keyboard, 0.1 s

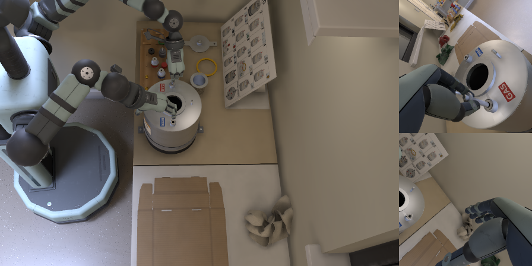R -34 1036 515, 0 100 0, 99 0 14, 81, tips 13 -10 103, 18 89 104, 3 90 105, -11 90 102. L 16 1219 742, 2 100 -4, -19 5 98, 0, tips 13 -31 104, 13 -48 105, 5 -38 53, -8 -36 47. Base. Camera 2264, 8 91 40, 100 -9 0

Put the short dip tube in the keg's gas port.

L> f1 w1
